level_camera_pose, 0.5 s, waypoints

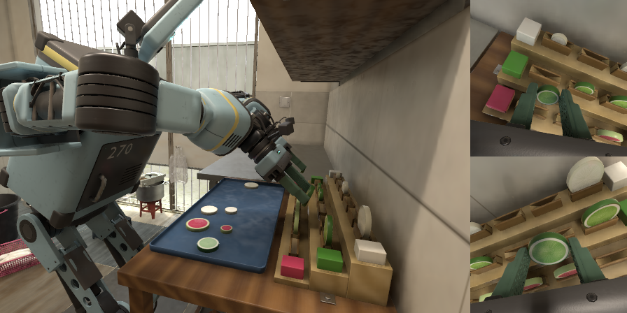R 166 191 536, 72 65 -24, -38 9 -92, 52. L 230 196 810, 74 66 -16, -14 -9 -99, 29. Base. Camera 310, 1 21 98, 100 -3 0
R541548384572565476462509408052 L558549453574566484486491401029 B500500500

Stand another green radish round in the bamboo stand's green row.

R549553378590535475473501404050 L570554451590535475473500404027
